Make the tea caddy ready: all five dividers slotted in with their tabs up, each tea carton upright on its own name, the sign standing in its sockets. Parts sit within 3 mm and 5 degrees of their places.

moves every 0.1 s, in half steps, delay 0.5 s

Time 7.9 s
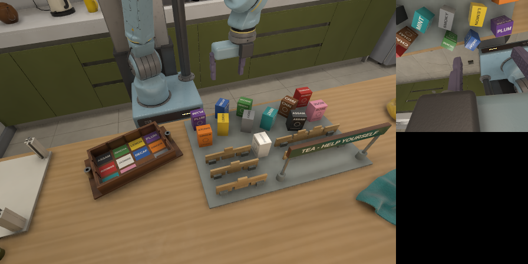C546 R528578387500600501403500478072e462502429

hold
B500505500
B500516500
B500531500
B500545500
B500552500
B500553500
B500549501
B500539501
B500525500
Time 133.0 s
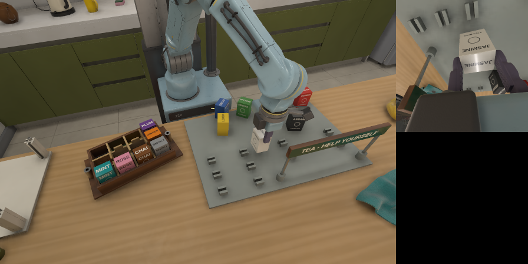C546 R543608351500600501476499597046e497517405

R409490504500450500500
R409494504500450500500
R409498504500448500500
R406500504501448502500
R409500504501450502500e456492517
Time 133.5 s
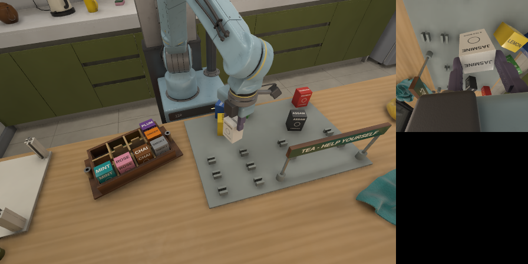C546 R517598352500600501437499578046e482510414

R407500505500448500500e454494518
R406500504500448500500e460496519
R411500503498450501500e464498519
R411500503500450500500
R409500504501450502500
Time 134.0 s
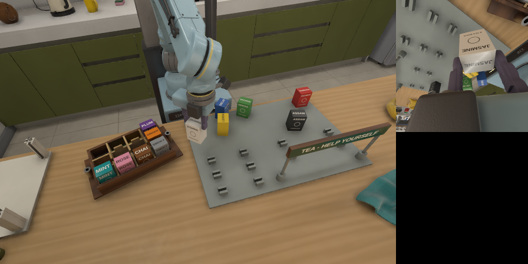C546 R495597353500600501410499545046e470507420

R409500504501450502500
R409500504500448500500
R407500505500448500500
R407500505500450500500
R415508505498460501500
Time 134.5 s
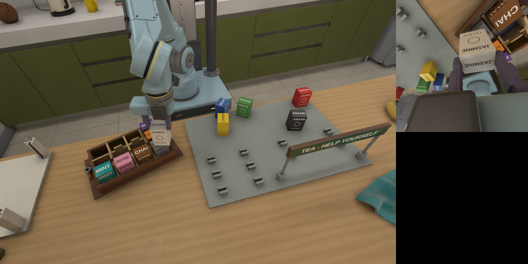C546 R470597354500600501400500498046e460506424

R426524504498476501500e457512499
R450532502501488502500
R476530500
R496520501
hold
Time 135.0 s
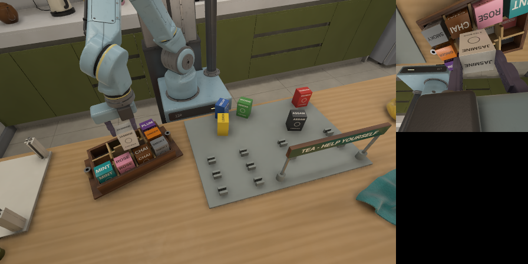C546 R446598355500600500411500455046e449508427

hold
hold
R500504500499500498500
R500510500
R500522500
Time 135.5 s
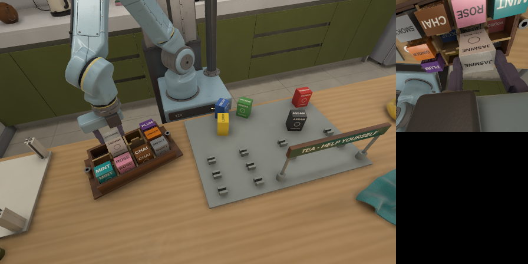C546 R439604356499600501414500450046e444510425

R502532499
R500538500
R500540500
R500538500
R500532500
R500524500
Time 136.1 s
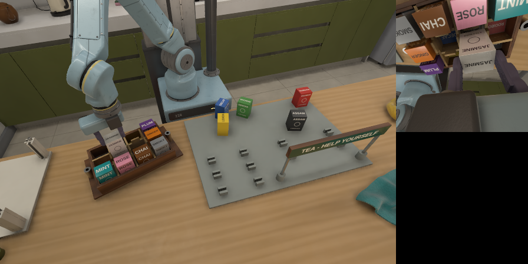C546 R439608356500600500414500450046e442511423

R500514500
R500506500
R500502500
hold
hold
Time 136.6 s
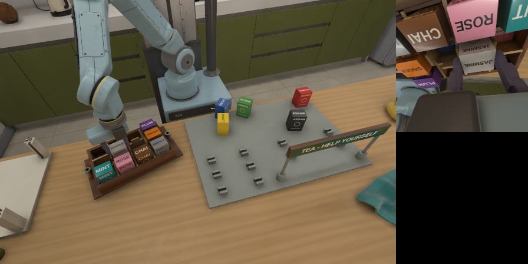C546 R439617356500600500413500450046e440514419

R500500500500500500508
hold
hold
hold
R500494500
R503484500
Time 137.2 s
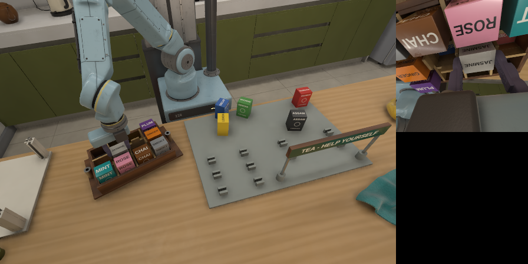C546 R439619356500600500413500450048e440515418

R511472505
R519458509
R539454516500498500500
R566462526500494500500
R586474534500486500497e542474534
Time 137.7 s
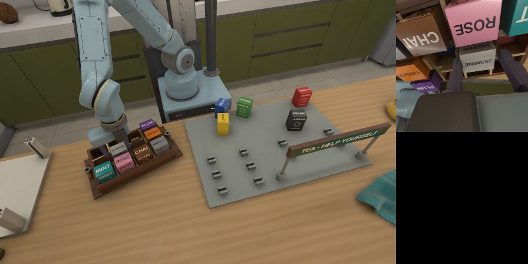C546 R439617356500600500413500450054e440514419

R594482538500482500497
R595488540502478499500
R598494540502476499500
R598498540500476500500
R598500540500476500500
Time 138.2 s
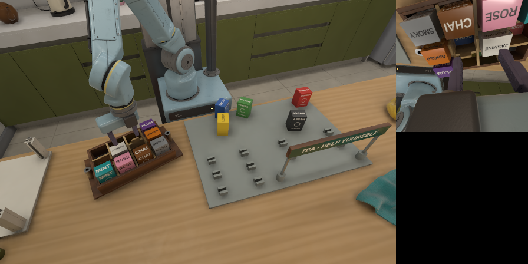C546 R453607361500600500416500445053e450507427

R598500540500476500500
R598500540502476499497
R597500538502476499500
R594500538500476500500e523498498
R598500540500476500500
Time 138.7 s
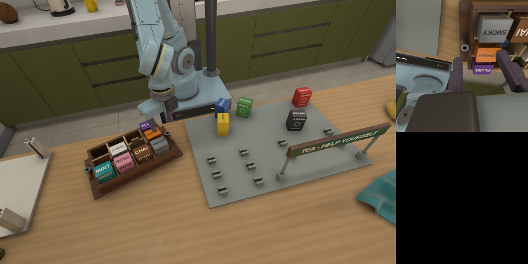C546 R479605372499600500430500429051e462503433

R598500540500476500500
R597500538502476499500
R597500538500476497497
R598502540499476498500
R598500540500476500500
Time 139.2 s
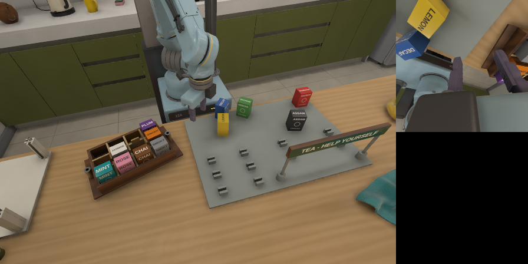C546 R505605383499600500448500415048e470501434

R598500540500476500500
R597500538502476499500
R598500540502476499500
R599500537500478500500e551524458
R598500540500478500500e557526459
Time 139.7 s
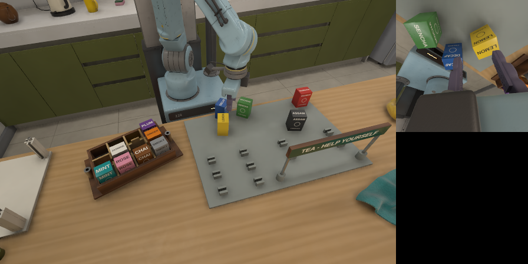C546 R534605394499600500470500405045e478503428

R598500540500476500500
R595502540500476500500
R597502538502476499500
R597504538502478499500
R595508540499480498500
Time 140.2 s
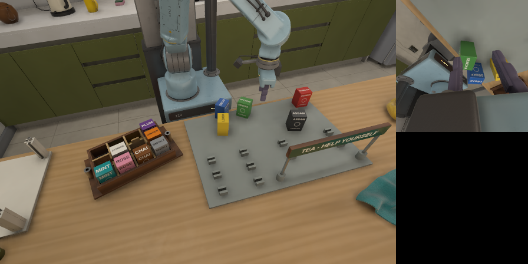C546 R561606405499600500492500400045e492509417

R589514537499484498500
R577520531500490500500
R554524520500496500500e550536491
R528524512e529524489
R510518503e513512493
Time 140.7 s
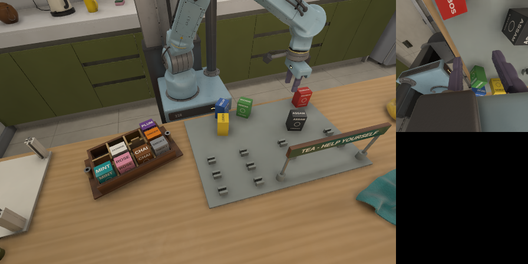C546 R585607415499600500511500401045e513518412

Re503502500
hold
hold
hold
R500508500
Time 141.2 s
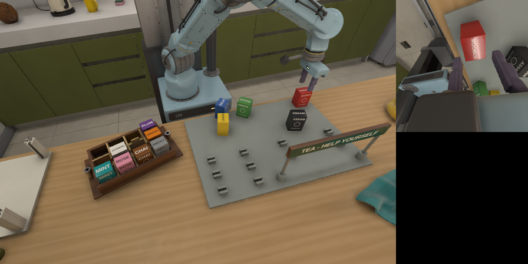C546 R597612420499600500516500401045e525525410

R500514500
R502524499
R502528499
R500526497
R500518497499502498500
hold
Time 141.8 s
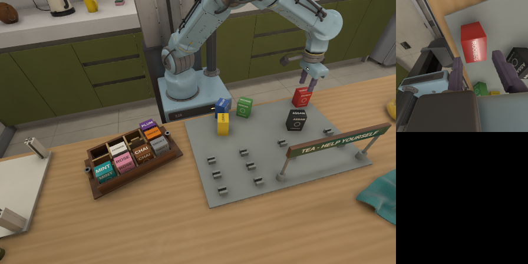C546 R597614420499600500516500401045e525526410

hold
hold
R500500500500500500491
hold
hold
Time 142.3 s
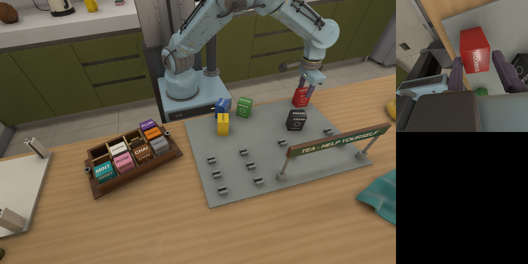C546 R597619419499600500515500401045e527528409

R500500500500500500496
hold
hold
R500494500
R500484500
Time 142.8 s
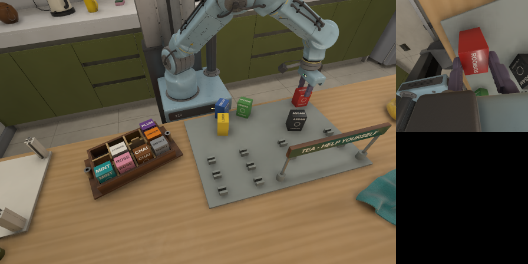C546 R597619419499600499515500401037e527528409

R494468499
R488448497
R472434488500502500500
R449432478500506500500
R427442467500516500500
R414458463501530502500e419456517
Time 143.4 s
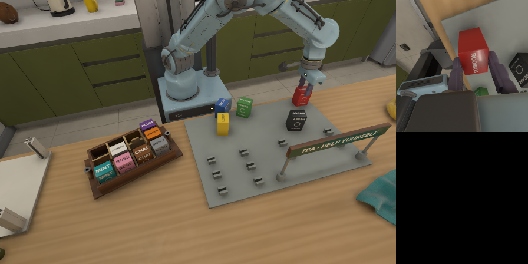C546 R597617419499600500515500401036e525526410

R408472458501540502500e419460521
R407484456500544500500e425462530
R405490458500548500500e430464536
R402496457500550500500
R401498456500550500500
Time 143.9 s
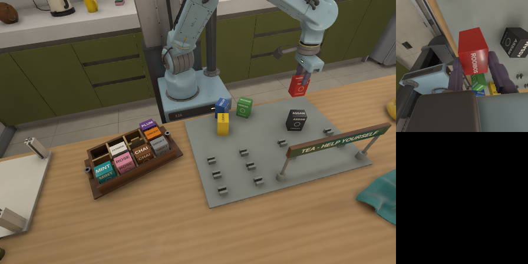C546 R582600413500600500502500400036e508514415

R402500457500550503500
R403500454500550503500
R404500456500548500500
R401500456500548500500
R404500456500548500500
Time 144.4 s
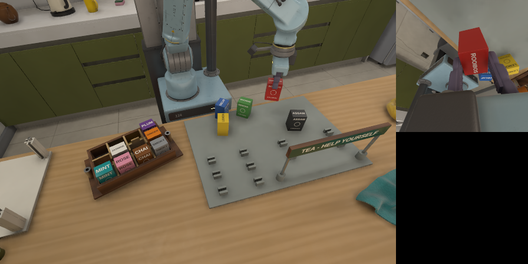C546 R558598402500600500463500407036e489505425

R404500456500550500500
R402498457500550500500
R402498457500550503500
R404500456500548503500
R404500456500548500500
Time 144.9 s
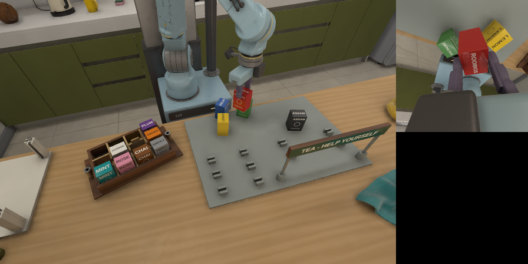C546 R532598390500600500425500434036e480501436

R404500456500550500500
R404500456500550500500e469504485
R401500456500550500500
R402500457500548500500
R404498456498548501500
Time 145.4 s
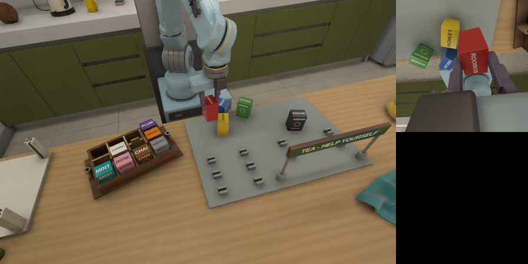C546 R505597378499600500403499475036e476500439

R404500456500550503500
R404500456501550502500
R404500456500550500500
R402500457500548500500
R402500457500548500500
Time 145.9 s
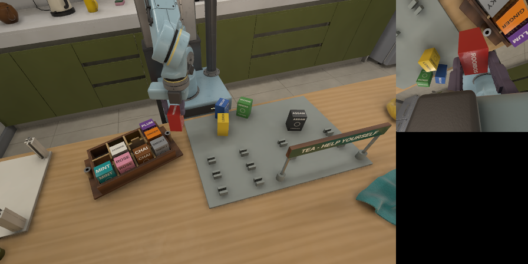C546 R479597366500600500402500521036e468502433

R402500457500550500500
R402500457498546501500e456526463
R404500456498538501500
R415510461500528500500
R432524468500514500500
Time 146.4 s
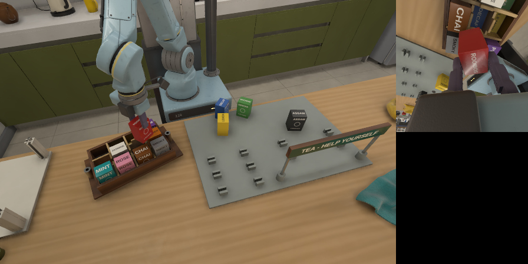C546 R453597355500600501422499563036e459506424

R453532480500506500500
R477530492
R496520498
hold
hold
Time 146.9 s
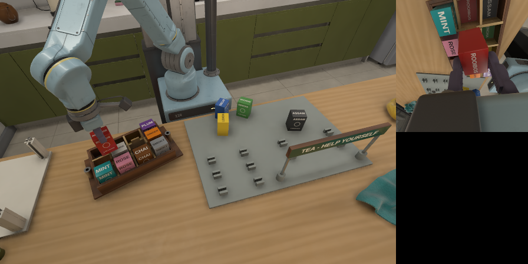C546 R428599343500600501448499586036e448514414

hold
R502504499
R500510497498500501500
R500520497
R500526500
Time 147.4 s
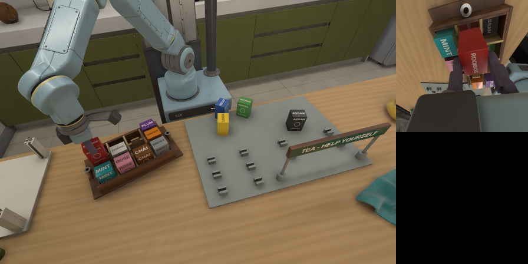C546 R424604342500600501450499586036e446517411

R500530503
R498532504
R498532501
R498530501
R500526500
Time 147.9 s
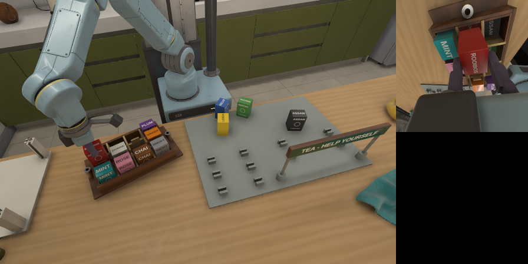C546 R424608341499600501450499586036e445517410

R502522499
R502516499
R500512497
hold
hold
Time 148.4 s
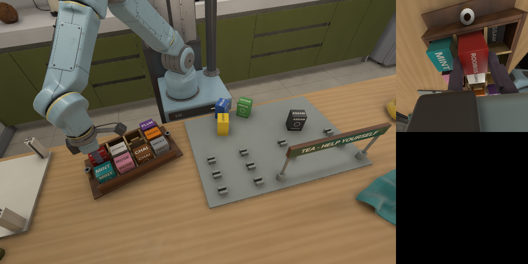C546 R424616342499600501450499586036e444520407

hold
R500500500500500500510
R500500500500500500506
hold
hold
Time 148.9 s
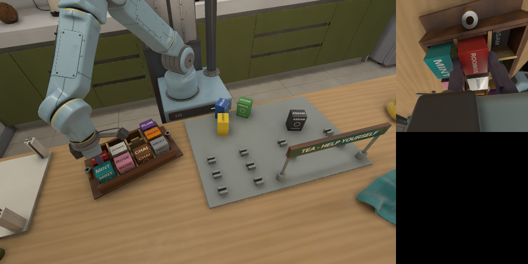C546 R424619341499600501450499586036e443521406

R500494500
R500482500
R508468501
R524456505
R548452512500498500503e526472528
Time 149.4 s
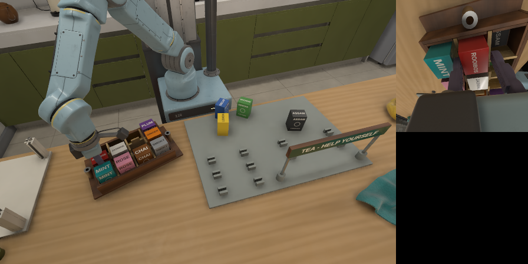C546 R424619341499600501450499586043e443521406

R577462518500492500500
R596476524500488500500
R608484526502484499500
R607490529502482499500
R609494527500480500500
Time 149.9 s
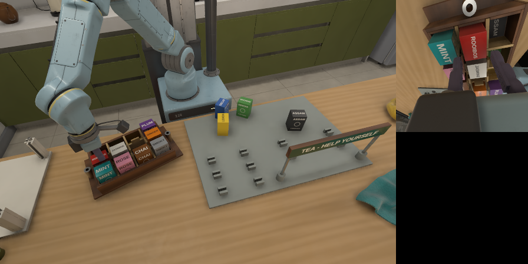C546 R429610342499600500449499586043e447516410

R608498526500480500503
R609500525502480499500
R606500527502480499505
R609498527500480500500e530492511
R609500527500480500500
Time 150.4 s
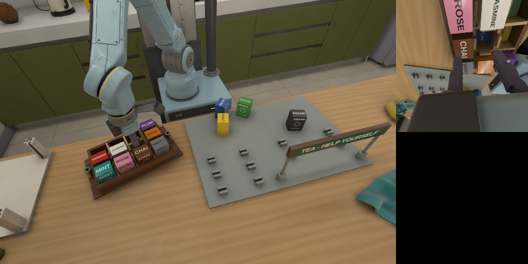C546 R457606349499600501437499578046e460509417

R606500527500480500500
R608500526502480499500
R608500526502480499500
R608500526499480498503
R606500527499480498500
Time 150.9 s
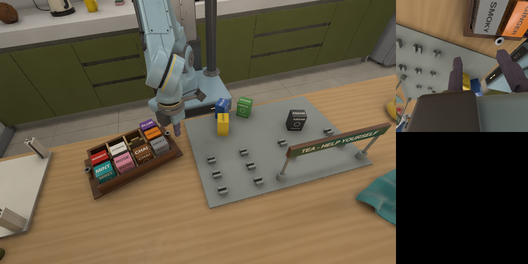C546 R486606357499600501424499565051e470506421

R606500527502480499500
R608500526502480499500
R608500526500480500500
R609500527500480500500e542516477
R608500526500480500500e541518475
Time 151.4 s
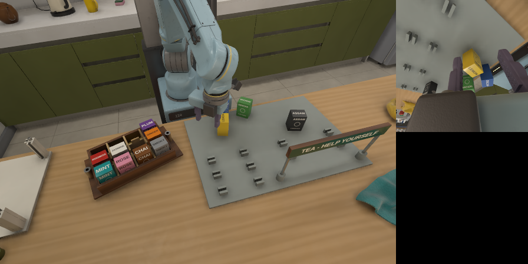C546 R518605365499600501412499547054e480507420

R606500527500480500500
R606502527500482500500
R608502526500480497500
R608504526500480497500
R608508526500482500500
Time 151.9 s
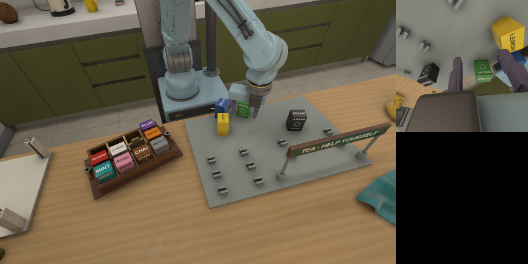C546 R545605371499600501405499532054e492510414

R600514526500486500500
R587520521500492500500
R565524515499496498500e545534484
R535526507
R511518502
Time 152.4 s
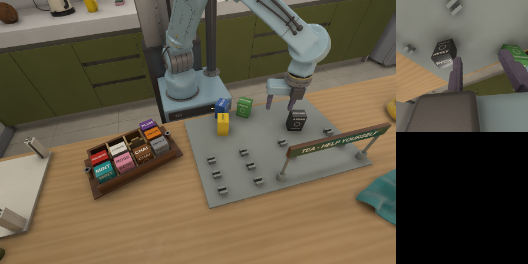C546 R574606378499600501401499514054e509518409

hold
R500502500
hold
hold
R500506500
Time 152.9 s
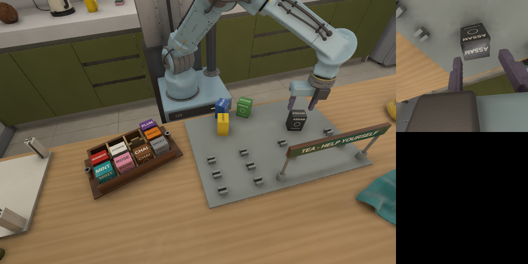C546 R588612382499600501401499510054e519525406

R500514500
R500524500500502500500
R498530501
R497526500
R497518500
hold
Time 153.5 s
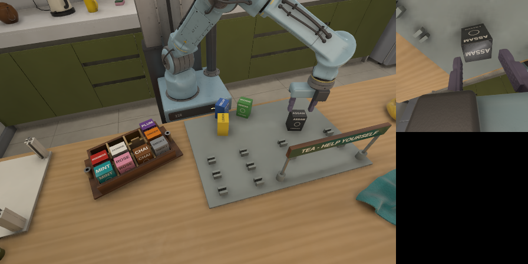C546 R588614382499600501401499510054e520526406

hold
hold
R500500500500500500490
hold
hold
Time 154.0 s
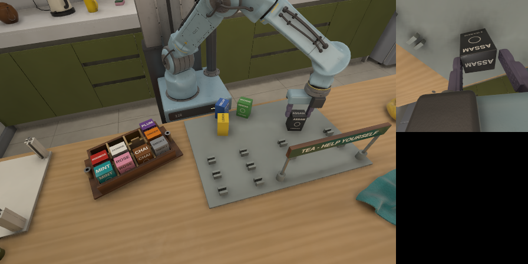C546 R588620381499600501401499511054e521528404

hold
R500494500500500500496
R500484500
R497466500
R490448500
R473434497
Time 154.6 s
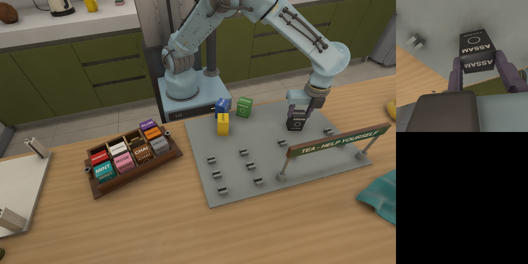C546 R588619382499600501401499511046e521528404

R450426492500498500500
R426432490500494500500
R410448488501492502500
R399464487501490502500e426460527
R395478485500488500500e426464527
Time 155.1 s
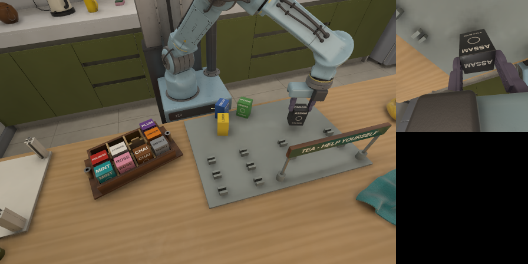C546 R585609381499600501401499511045e516523408

R393488486500488500500e432468532
R395494487501488502500e440472533
R393498486500486503500e446476534
R392500484498486501500
R391500485500488500500
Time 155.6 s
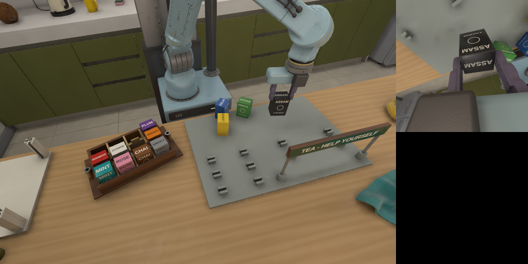C546 R561596378500600501400500503045e497511416

R393500486501488502500
R395500485501488502500
R393500486500486500500
R393500486500486500500
R391500485498488501500
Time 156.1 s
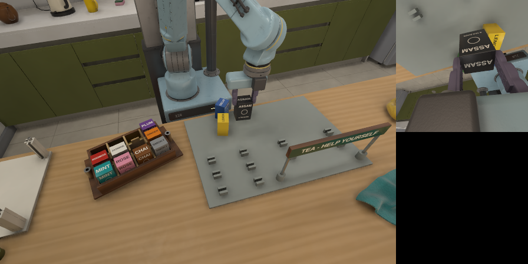C546 R529595374500600501401500490045e482504426

R392500484500488503500
R393498486501488502500
R393500486500486500500
R392500487500486500500
R393500486500488500500e466504500
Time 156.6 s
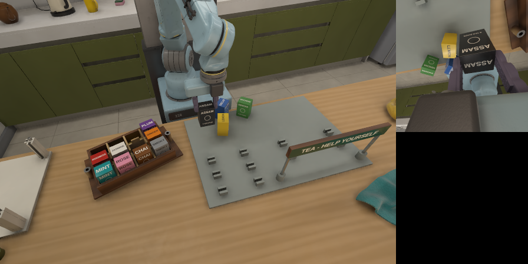C546 R502595370500600500402500479045e474501434

R395500485501488502500e462506495
R391500485500488503500e461506494
R392500484498486501500
R391502485500486500500
R393504486500488500500
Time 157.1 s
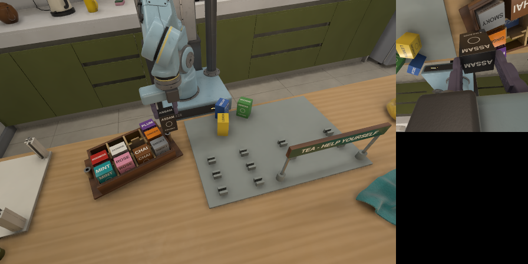C546 R471595366500600501406500466045e467501436

R393508486500488500500
R393512486500490500500
R403520486500492500500
R419530490
R444534494498498501500
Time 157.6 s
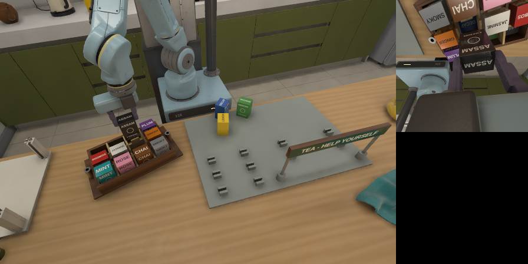C546 R444596362500600501410500456045e455504433

R472530496
R492518499
hold
R500502500
hold
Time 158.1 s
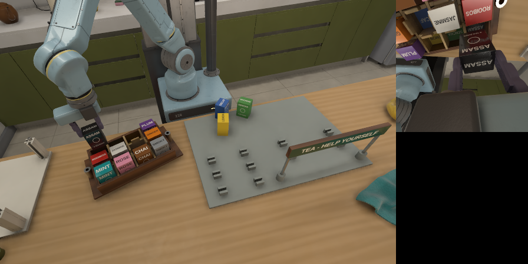C546 R421602360500600501413500450045e443510427

hold
R501504502
R501508502
R501520502
R500532500
R500538500
